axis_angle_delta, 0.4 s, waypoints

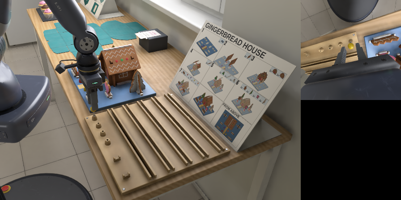R 332 78 66, 0 -3 -100, -51 86 -2, 32. Base. Camera 578 -691 620, -6 82 -57, 100 8 1

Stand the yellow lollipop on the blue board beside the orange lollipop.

position: 0.0 -0.1 -1.9; gripper: 2.5
